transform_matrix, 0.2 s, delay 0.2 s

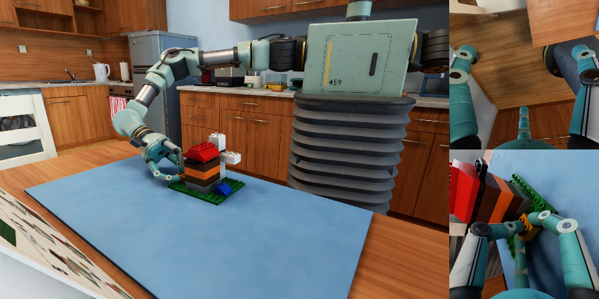R 406 -410 784, 20 85 -49, -11 -47 -87, 18, tips 0 -9 140, 20 3 144, -21 3 145. L 495 301 1010, 0 0 -100, 0 -100 0, 142, tips 0 82 147, 71 -41 147, -71 -41 147. Base. Camera 945 -98 1050, -90 -32 -31, -34 94 0
right matrix: 0.973 -0.113 0.203 0.406 -0.233 -0.474 0.849 -0.410 0.000 -0.873 -0.487 0.784; gripper: 0.018; thumb: 0.000 -0.009 0.140; index: 0.020 0.003 0.144; middle: -0.021 0.003 0.145
left matrix: 1.000 0.000 -0.001 0.495 0.000 -1.000 -0.001 0.301 -0.001 0.001 -1.000 1.010; gripper: 0.142; thumb: 0.000 0.082 0.147; index: 0.071 -0.041 0.147; middle: -0.071 -0.041 0.147
base: 0.000 0.000 0.000

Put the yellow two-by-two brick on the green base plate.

right matrix: 0.973 -0.119 0.198 0.405 -0.231 -0.486 0.843 -0.411 -0.004 -0.866 -0.501 0.773; gripper: 0.004; thumb: 0.000 -0.002 0.137; index: -0.008 -0.005 0.129; middle: 0.007 -0.004 0.129
left matrix: 1.000 0.000 -0.003 0.496 0.000 -1.000 0.000 0.301 -0.003 0.000 -1.000 1.010
